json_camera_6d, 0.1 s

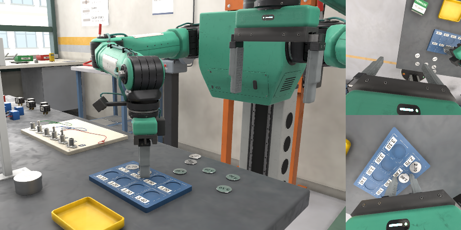R -63 117 692, -1 97 24, -15 -24 96, 35. L 151 -40 489, -1 97 24, -73 -17 66, 110. Camera 298, 1 -97 -23
{"right": {"position": [-0.063, 0.117, 0.692], "rotation": [-0.988, 0.027, -0.150, -0.152, -0.239, 0.959], "gripper": 0.035}, "left": {"position": [0.151, -0.040, 0.489], "rotation": [-0.680, 0.169, -0.714, -0.734, -0.165, 0.659], "gripper": 0.110}}

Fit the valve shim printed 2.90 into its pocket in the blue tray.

{"right": {"position": [-0.063, 0.116, 0.692], "rotation": [-0.988, 0.027, -0.150, -0.152, -0.239, 0.959], "gripper": 0.045}, "left": {"position": [0.151, -0.039, 0.488], "rotation": [-0.680, 0.168, -0.714, -0.734, -0.164, 0.660], "gripper": 0.110}}
